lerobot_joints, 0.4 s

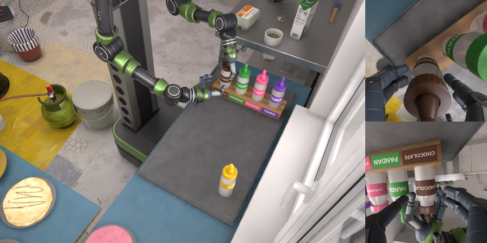R joints -4 -16 91 94 -39 159, 423 9 115, 10 97 -21, -100 10 0, 64, tips 0 -41 145, 12 40 147, -12 40 147. L joints -17 -10 118 13 -70 161, 433 91 128, 1 0 -100, 81 -58 1, 64, tips 0 41 146, 12 -40 146, -12 -40 147. Torso joints 694. Base. Camera 892 -894 1137, -36 49 -79, 81 59 -1
{"right_j1.pos": -4.5, "right_j2.pos": -16.3, "right_j3.pos": 91.3, "right_j4.pos": 94.2, "right_j5.pos": -38.8, "right_j6.pos": 159.5, "right_grip.pos": 51, "right_thumb_x.pos": 0.0, "right_thumb_y.pos": -40.9, "right_thumb_z.pos": 145.3, "right_index_x.pos": 11.5, "right_index_y.pos": 40.2, "right_index_z.pos": 146.9, "right_middle_x.pos": -11.5, "right_middle_y.pos": 40.0, "right_middle_z.pos": 146.9, "left_j1.pos": -16.6, "left_j2.pos": -10.4, "left_j3.pos": 118.4, "left_j4.pos": 12.9, "left_j5.pos": -69.6, "left_j6.pos": 160.9, "left_grip.pos": 51, "left_thumb_x.pos": 0.0, "left_thumb_y.pos": 41.3, "left_thumb_z.pos": 145.7, "left_index_x.pos": 11.5, "left_index_y.pos": -39.7, "left_index_z.pos": 146.3, "left_middle_x.pos": -11.5, "left_middle_y.pos": -40.2, "left_middle_z.pos": 146.6, "t1.pos": 694.1, "forward.pos": 0.0, "left.pos": 0.0, "turn_left.pos": 0.0}

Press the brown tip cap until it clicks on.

{"right_j1.pos": -4.5, "right_j2.pos": -16.1, "right_j3.pos": 91.4, "right_j4.pos": 93.7, "right_j5.pos": -38.8, "right_j6.pos": 160.0, "right_grip.pos": 51, "right_thumb_x.pos": 0.0, "right_thumb_y.pos": -41.2, "right_thumb_z.pos": 145.3, "right_index_x.pos": 11.5, "right_index_y.pos": 40.8, "right_index_z.pos": 146.9, "right_middle_x.pos": -11.5, "right_middle_y.pos": 40.6, "right_middle_z.pos": 147.2, "left_j1.pos": -16.5, "left_j2.pos": -10.6, "left_j3.pos": 116.3, "left_j4.pos": 13.1, "left_j5.pos": -68.1, "left_j6.pos": 160.3, "left_grip.pos": 51, "left_thumb_x.pos": 0.0, "left_thumb_y.pos": 41.2, "left_thumb_z.pos": 145.3, "left_index_x.pos": 11.5, "left_index_y.pos": -40.1, "left_index_z.pos": 146.3, "left_middle_x.pos": -11.5, "left_middle_y.pos": -40.6, "left_middle_z.pos": 146.6, "t1.pos": 692.3, "forward.pos": 0.0, "left.pos": 0.2, "turn_left.pos": 0.0}
